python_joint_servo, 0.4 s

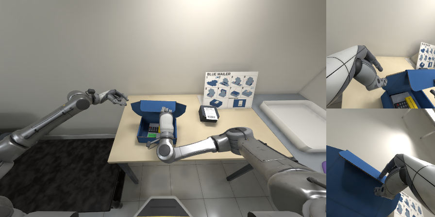R joints 49 27 -93 109 -51 -104 101, 567 -6 193, 88 -4 -47, 47 -2 88, 17, tips 15 29 134, 16 76 135, 7 47 78, -11 44 71. L joints 26 62 -27 112 82 -37 51, 642 234 218, -4 -82 -58, -100 5 0, 11, tips 15 -31 134, 16 -70 135, 7 -47 81, -11 -43 71. Torso joints 765. Base. Head 0 45. Camera 136 2 666, 71 0 -71, 0 -100 0
right.servo_j([0.848, 0.464, -1.629, 1.902, -0.896, -1.810, 1.767])
right.gripper.move(0.017)
right.move_thumb(0.015, 0.029, 0.134)
right.move_index(0.016, 0.076, 0.135)
right.move_middle(0.007, 0.047, 0.078)
right.move_ring(-0.011, 0.044, 0.071)
left.servo_j([0.453, 1.083, -0.472, 1.961, 1.437, -0.654, 0.886])
left.gripper.move(0.011)
left.move_thumb(0.015, -0.031, 0.134)
left.move_index(0.016, -0.070, 0.135)
left.move_middle(0.007, -0.047, 0.081)
left.move_ring(-0.011, -0.043, 0.071)
torso.move(0.765)
base.move(0.000, 0.000, 0.000)
head.move(0.000, 0.785)

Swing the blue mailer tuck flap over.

right.servo_j([0.848, 0.465, -1.628, 1.900, -0.891, -1.808, 1.768])
right.gripper.move(0.012)
right.move_thumb(0.015, 0.029, 0.135)
right.move_index(0.017, 0.067, 0.135)
right.move_middle(0.007, 0.047, 0.080)
left.servo_j([0.454, 1.083, -0.473, 1.960, 1.438, -0.654, 0.885])
left.move_middle(0.007, -0.047, 0.080)
left.move_ring(-0.011, -0.043, 0.072)
